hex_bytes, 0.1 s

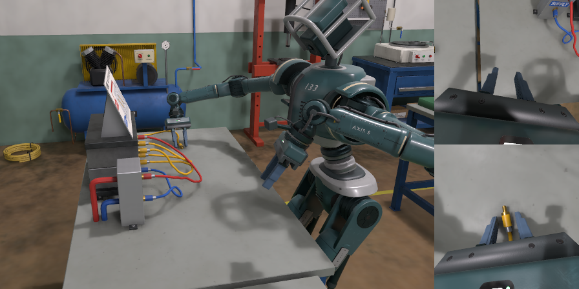R -159 650 1677, 16 86 -49, -95 -1 -32, 36. L 129 447 910, -51 86 1, 1 0 100, 36. Base. Camera 1517, 0 36 93, 100 -1 0

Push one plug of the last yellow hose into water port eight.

800800800800800800ECD800800800800800800AC6800800800
